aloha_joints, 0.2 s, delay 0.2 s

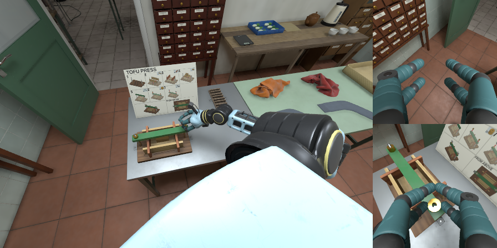R joints -38 44 12 119 57 -33 70, 424 -319 179, 70 30 -65, 39 -92 0, 0, tips 19 -6 131, 19 7 131, -19 17 131, -19 -19 131. L joints -10 44 32 127 43 -76 103, 490 449 399, 78 11 -62, 14 -99 0, 34, tips 19 25 131, 19 -25 131, -19 -25 131, -19 25 131. Torso joints 869. Base. Head -42 55. Camera 105 -48 758, 42 -38 -82, -67 -74 0
[-0.175, 0.762, 0.551, 2.211, 0.759, -1.319, 1.802, 0.30, 0.019, 0.025, 0.131, 0.019, -0.025, 0.131, -0.019, -0.025, 0.131, -0.019, 0.025, 0.131, -0.663, 0.773, 0.203, 2.082, 0.997, -0.573, 1.229, 0.00, 0.019, -0.006, 0.131, 0.019, 0.007, 0.131, -0.019, 0.017, 0.131, -0.019, -0.019, 0.131, 0.869, 0.000, 0.000, 0.000, -0.737, 0.965]

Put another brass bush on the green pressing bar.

[-0.175, 0.762, 0.551, 2.211, 0.759, -1.320, 1.802, 0.30, 0.019, 0.025, 0.131, 0.019, -0.026, 0.131, -0.019, -0.026, 0.131, -0.019, 0.026, 0.131, -0.653, 0.787, 0.171, 2.047, 1.005, -0.536, 1.217, 0.00, 0.019, -0.003, 0.130, 0.019, 0.004, 0.129, -0.019, 0.013, 0.130, -0.019, -0.015, 0.130, 0.869, 0.000, 0.000, 0.000, -0.736, 0.965]
